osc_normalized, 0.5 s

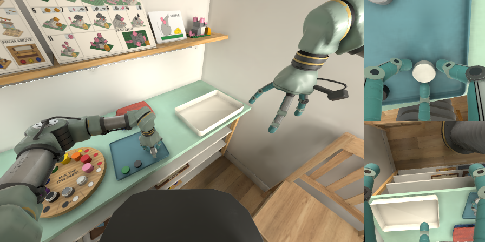R 423 -307 1114, 0 0 -100, 0 100 0, 142, tips 0 -82 147, 71 41 147, -71 41 147. L 489 147 798, 0 0 -100, 75 -66 0, 44, tips 0 30 146, 26 -15 146, -26 -15 146. Base. Camera 108 -2 1382, 72 -1 -69, -1 -100 0

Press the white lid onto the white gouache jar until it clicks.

[0.000, 0.000, 0.000, 0.000, 0.000, 0.000, -1.00, 0.000, 0.000, 0.000, 0.000, 0.000, 0.000, 0.000, 0.000, 0.000, 0.000, -0.002, 0.000, -0.005, -0.002, -0.006, 0.75, 0.000, -0.087, -0.020, -0.096, 0.056, -0.029, 0.093, 0.052, -0.027, 0.000, 0.000, 0.000]
